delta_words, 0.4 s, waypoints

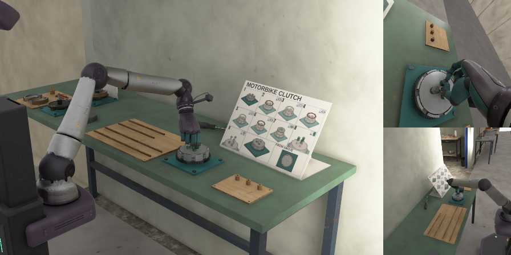R 9 724 1672, 0 100 1, 25 0 -97, 0, tips 17 35 106, 20 56 108, 6 45 62, -10 43 56, -22 42 51. Base. Camera 787, 0 36 93, 100 0 0

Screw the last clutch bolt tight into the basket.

R down 2 away 3 cw 12 close 1t503508496i500491495m500499501r500500500l501499501 B500500500
